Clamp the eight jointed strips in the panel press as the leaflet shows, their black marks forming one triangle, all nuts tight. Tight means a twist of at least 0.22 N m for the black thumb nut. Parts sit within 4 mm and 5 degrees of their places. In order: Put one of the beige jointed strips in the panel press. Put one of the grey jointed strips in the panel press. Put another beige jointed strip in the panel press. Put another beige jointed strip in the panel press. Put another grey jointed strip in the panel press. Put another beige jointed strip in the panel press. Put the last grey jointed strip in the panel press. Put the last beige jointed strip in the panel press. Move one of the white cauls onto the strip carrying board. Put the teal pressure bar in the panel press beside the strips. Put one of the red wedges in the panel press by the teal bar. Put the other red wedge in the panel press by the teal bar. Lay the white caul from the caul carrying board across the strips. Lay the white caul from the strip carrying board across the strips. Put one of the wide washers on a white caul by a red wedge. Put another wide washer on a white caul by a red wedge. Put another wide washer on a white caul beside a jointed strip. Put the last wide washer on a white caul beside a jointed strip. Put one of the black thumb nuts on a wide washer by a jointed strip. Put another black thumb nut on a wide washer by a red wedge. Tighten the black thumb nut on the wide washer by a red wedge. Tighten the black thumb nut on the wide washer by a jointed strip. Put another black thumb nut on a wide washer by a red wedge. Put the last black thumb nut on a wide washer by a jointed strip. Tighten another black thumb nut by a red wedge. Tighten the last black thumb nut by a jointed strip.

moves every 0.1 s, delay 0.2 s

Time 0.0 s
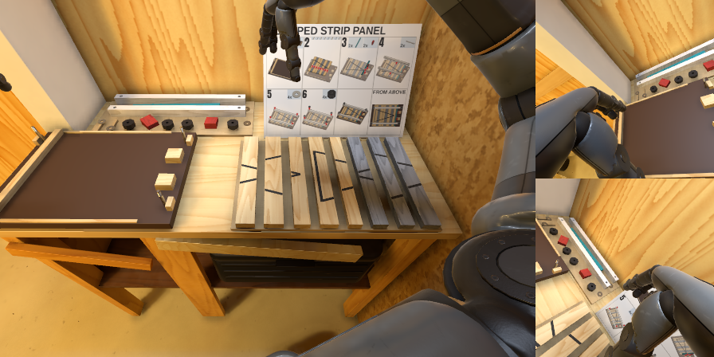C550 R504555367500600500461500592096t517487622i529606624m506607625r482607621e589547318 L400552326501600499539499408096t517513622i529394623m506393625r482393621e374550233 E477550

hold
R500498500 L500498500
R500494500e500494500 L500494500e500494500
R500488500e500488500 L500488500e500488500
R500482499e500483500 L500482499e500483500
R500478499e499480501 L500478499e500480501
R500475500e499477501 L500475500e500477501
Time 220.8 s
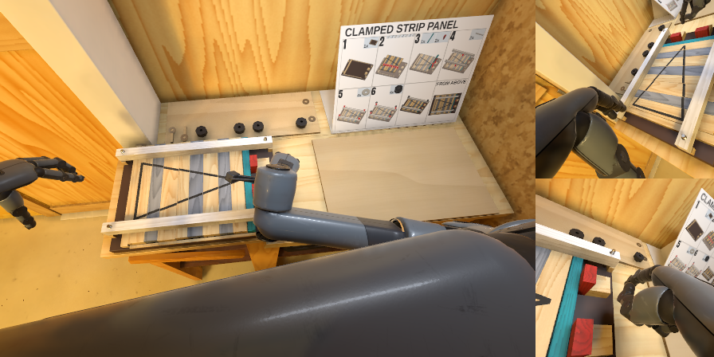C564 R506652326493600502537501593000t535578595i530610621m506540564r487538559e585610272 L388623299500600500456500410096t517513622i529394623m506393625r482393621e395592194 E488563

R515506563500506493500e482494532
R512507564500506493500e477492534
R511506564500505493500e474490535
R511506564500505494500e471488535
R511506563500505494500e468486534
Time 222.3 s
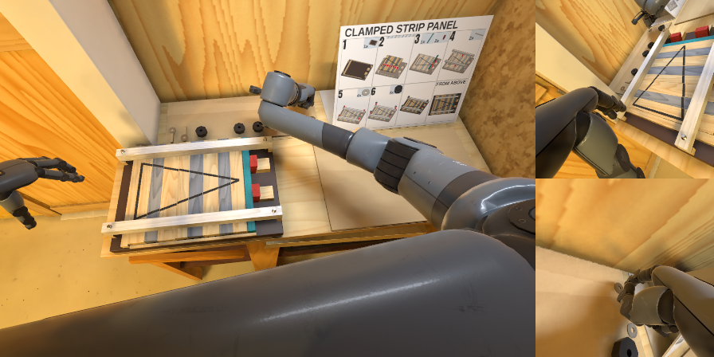C564 R524661392519598498555492583000t535578595i530610621m506540564r487538559e560598305 L388623299500600500456500410096t517513622i529394623m506393625r482393621e395592194 E488563

R500505501
R500505501
R500505500
R500505500
R500505500
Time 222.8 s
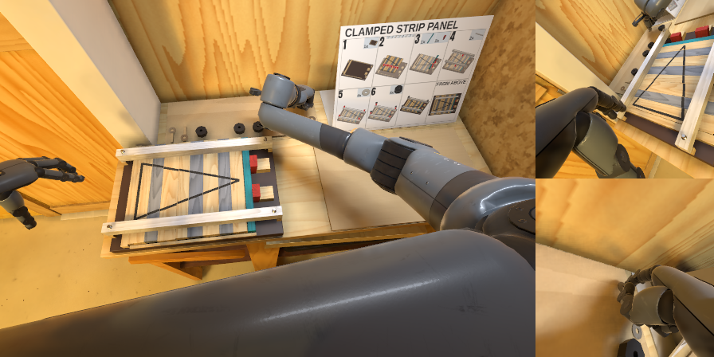C564 R524664393519598498555491583000t535578595i530610621m506540564r487538559e559598305 L388623299500600500456500410096t517513622i529394623m506393625r482393621e395592194 E488563

R500504500
R500503500
R500503500
R500500500
hold
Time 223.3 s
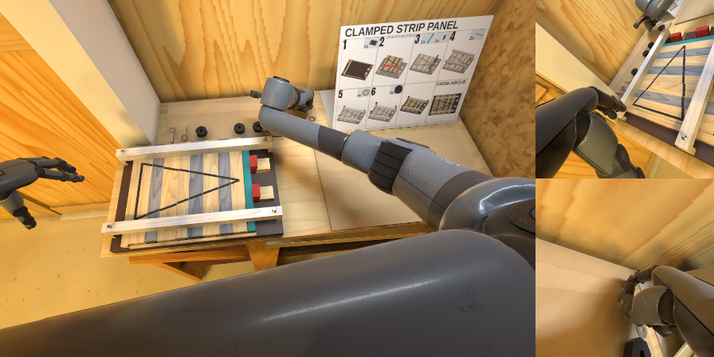C564 R524666393519598498555491583000t535578595i530611620m506540564r487538559e558599304 L388623299500600500456500410096t517513622i529394623m506393625r482393621e395592194 E488563

Ri500498500
hold
hold
Ri500498501
Ri500498501
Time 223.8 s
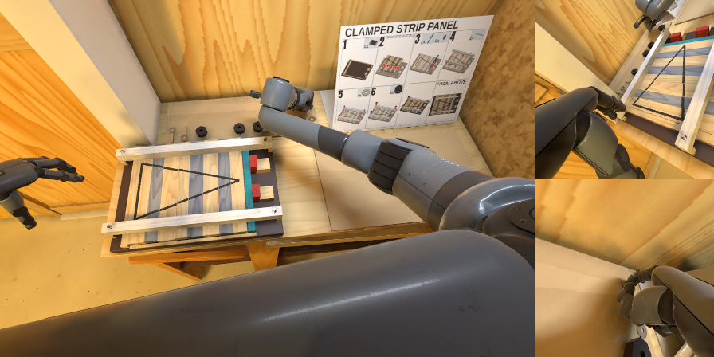C564 R524666393519598498555491583000t535578595i530610620m506540564r487538559e558599304 L388623299500600500456500410096t517513622i529394623m506393625r482393621e395592194 E488563

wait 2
R500501499i500499501
R497501496
R493501492
R492502491
R492503491
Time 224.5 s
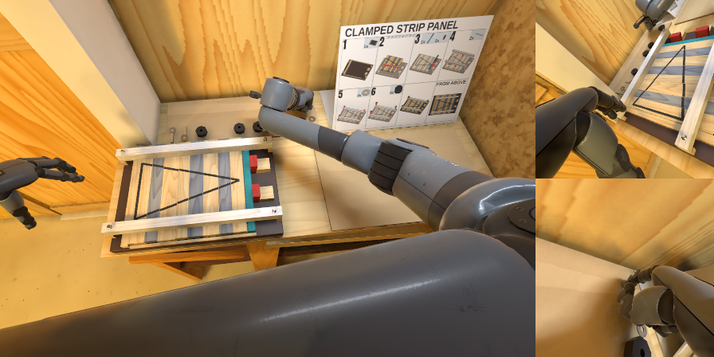C564 R524666392519598498555491583000t535578595i530610621m506540564r487538559e558599304 L388623299500600500456500410096t517513622i529394623m506393625r482393621e395592194 E488563

R492503491
R491503490
R491504490
R492504492
R495503495i499494502
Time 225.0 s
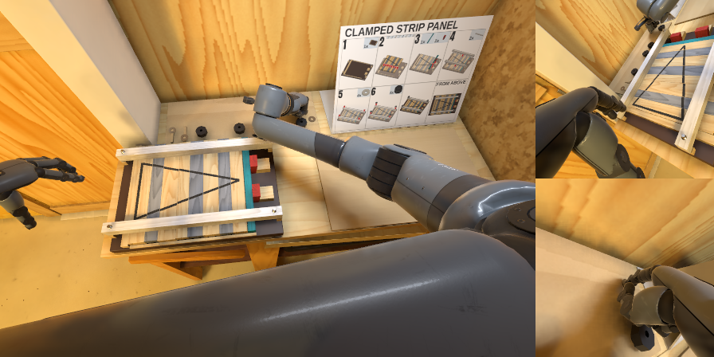C564 R519667387519598499555490583000t535578595i530612620m506540564r487538559e557601302 L388623299500600500456500410096t517513622i529394623m506393625r482393621e395592194 E488563

hold
hold
Ri499493502
R500500500500500500500
R502495499499499500500i499492503
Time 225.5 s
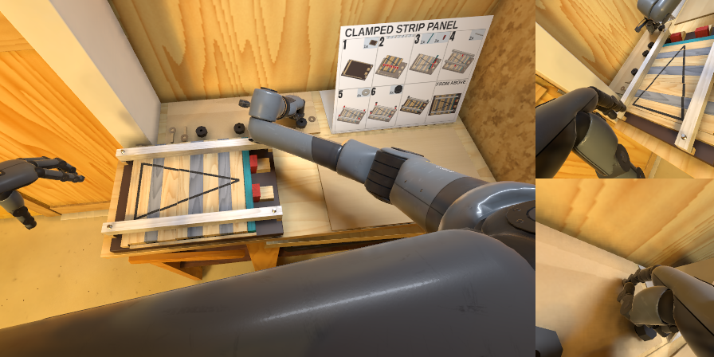C564 R517667385519598499555490583000t535578595i530613620m506540564r487538559e557601302 L388623299500600500456500410096t517513622i529394623m506393625r482393621e395592194 E488563

R505487497497496499500
R512486493497490498500i500499501
R520490488497482496500i500504499
R527495484497477495500
R528497482497475495500i500504499
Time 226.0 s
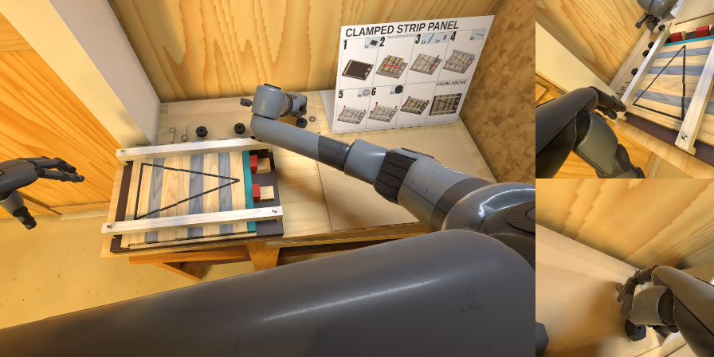C564 R519663384520598499551491586000t535578595i529605622m506540564r487538559e563601300 L388623299500600500456500410096t517513622i529394623m506393625r482393621e395592194 E488563

R528497482498475495500i500502499e550486485
R527497483498476494500
R522501485499480495500
R516505489499485497500
R510505494499491498500
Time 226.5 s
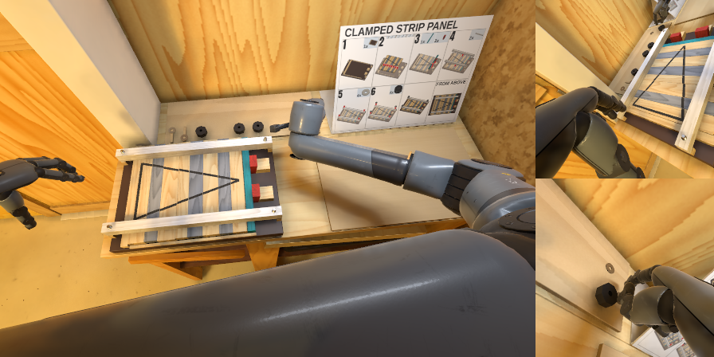C564 R534660374530595506504492600000t535578595i530610621m506540564r487538559e589596292 L388623299500600500456500410096t517513622i529394623m506393625r482393621e395592194 E488563

R504503498
hold
hold
hold
R500501501
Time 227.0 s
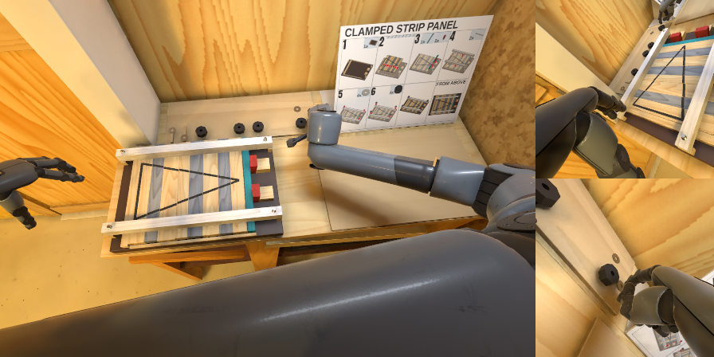C564 R539662371532594510489493599000t535578595i530610621m506540564r487538559e596593289 L388623299500600500456500410096t517513622i529394623m506393625r482393621e395592194 E488563

R501502503
R501504504
R500505503
R500505501
R500505500
